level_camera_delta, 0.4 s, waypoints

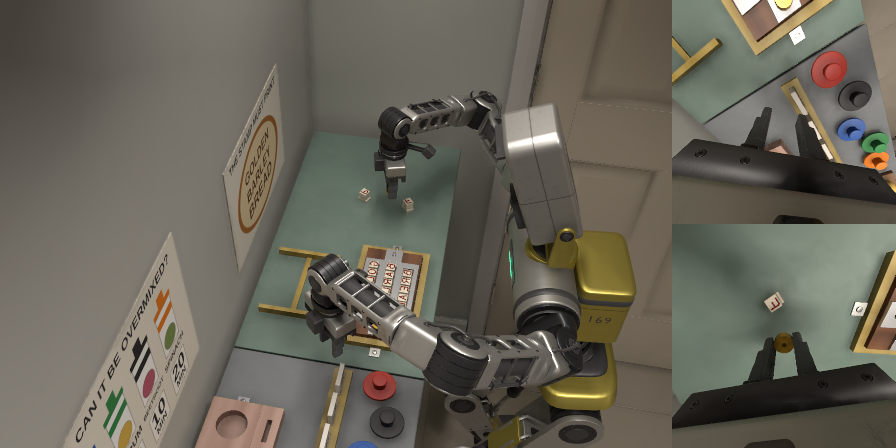R 118 1305 1399, 0 100 1, 8 1 -100, 25. L -29 1258 904, 0 100 0, 55 0 -83, 35. Base. Camera 1382, -1 71 70, 100 2 0

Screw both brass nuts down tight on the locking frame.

R503497394500450500475 L561513565500444500500 B500500500
